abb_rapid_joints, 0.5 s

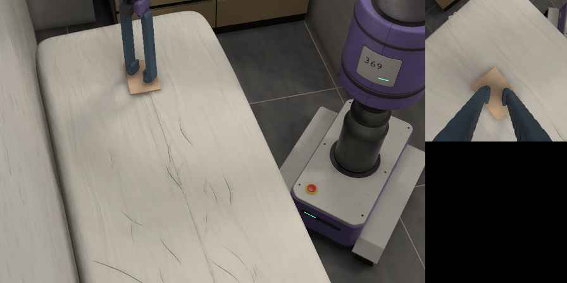R joints 58 55 90 1 35 -58, 450 -657 27, 1 0 -100, 0 100 0, 35. Torso joints 200. Camera 1551 235 1517, -52 -30 -80, -51 86 2
MoveAbsJ [57.6,55.2,89.8,0.6,34.7,-58.2], vmax, fine, tool0;
g_MoveTo 35.5;
Set_torso [199.6];

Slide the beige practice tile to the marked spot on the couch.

MoveAbsJ [57.4,48.8,92.4,-0.3,38.4,-57.2], vmax, fine, tool0;
g_MoveTo 98.9;
